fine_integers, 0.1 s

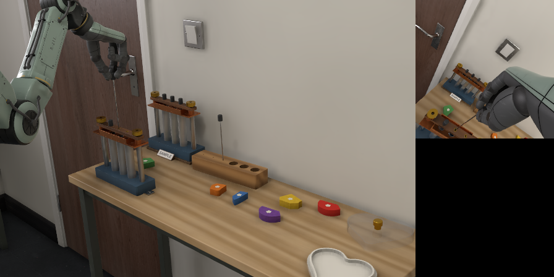R 603 320 339, 9 1 -100, 99 14 9, 1, tips 20 47 148, 31 65 149, 8 69 149, -14 52 68. Base. Camera -97 -1155 749, 53 77 -36, 81 -58 -5
60319,32040,33858,20208,23274,1027,92,2027,4674,14794,3088,6495,14910,784,6859,14929,-1365,5219,6766,0,0,0

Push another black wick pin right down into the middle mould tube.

60300,32146,31346,20216,23292,979,0,1941,6264,14197,2880,5881,14663,740,5900,14502,-1363,5158,6756,-2,0,-2
